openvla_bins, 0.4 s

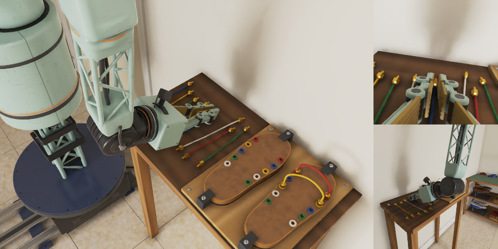R 65 -35 1006, 68 -14 72, 65 57 -50, 9. Base. Camera 760, 0 -66 -75

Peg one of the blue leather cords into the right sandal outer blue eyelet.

128 128 128 128 128 128 2 128 128 128
